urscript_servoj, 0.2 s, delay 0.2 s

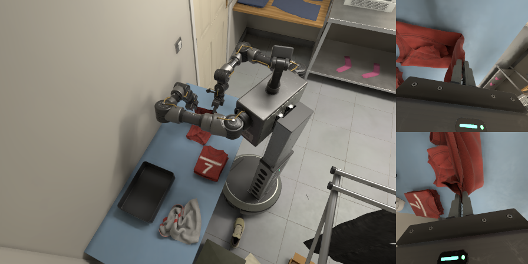R joints 83 0 -97 107 -67 -13 -14, 386 88 170, -2 33 -94, 44 -84 -30, 5. L joints 90 34 -106 105 -57 3 6, 506 158 170, 0 -33 -95, 45 -84 29, 4. Torso joints 847. Base. Camera -354 785 1573, 42 -30 -85, -66 -74 -6
servoj([1.4425, 0.0072, -1.6855, 1.8588, -1.1611, -0.2224, -0.2433]) # right
rq_move(244) # right
servoj([1.5739, 0.6001, -1.8544, 1.8239, -0.9867, 0.0499, 0.1068]) # left
rq_move(245) # left
set_torso([0.847])
set_base([0.000, 0.000, 0.0000])

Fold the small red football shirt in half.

servoj([1.4380, 0.0699, -1.6816, 1.9131, -1.1650, -0.2399, -0.2004]) # right
rq_move(255) # right
servoj([1.5697, 0.5160, -1.8446, 1.7526, -0.9935, 0.0889, 0.0686]) # left
rq_move(255) # left
set_base([0.000, 0.000, 0.0424])
